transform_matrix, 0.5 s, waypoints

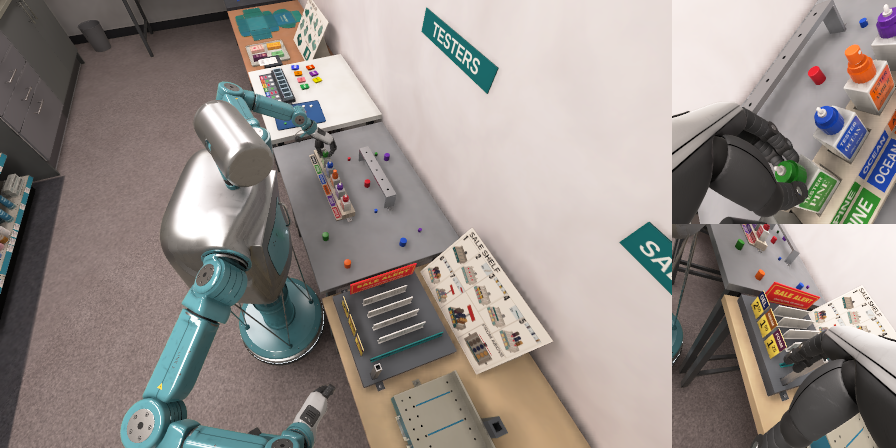R 280 -484 188, 0 0 -100, 51 86 0, 96, tips 15 -12 123, 21 106 124, 4 106 125. L 247 555 96, -1 0 -100, -100 -1 1, 19, tips 16 -30 124, 24 -64 125, 7 -65 125. Base. Camera 355 -535 1114, -4 56 -83, 100 4 -2
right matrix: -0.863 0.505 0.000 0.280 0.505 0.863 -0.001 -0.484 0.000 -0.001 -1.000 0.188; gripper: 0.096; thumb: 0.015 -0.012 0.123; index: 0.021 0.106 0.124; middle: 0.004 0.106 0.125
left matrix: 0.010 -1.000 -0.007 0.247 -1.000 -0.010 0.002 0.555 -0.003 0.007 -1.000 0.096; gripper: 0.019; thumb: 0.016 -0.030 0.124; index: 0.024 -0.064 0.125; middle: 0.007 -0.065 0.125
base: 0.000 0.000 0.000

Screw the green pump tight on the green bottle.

right matrix: -0.862 0.506 0.000 0.280 0.506 0.862 0.000 -0.484 0.000 0.000 -1.000 0.188
left matrix: -0.750 -0.662 -0.003 0.247 -0.662 0.750 -0.001 0.555 0.003 0.001 -1.000 0.095; gripper: 0.004; thumb: 0.017 -0.045 0.119; index: 0.023 -0.057 0.123; middle: 0.006 -0.057 0.122
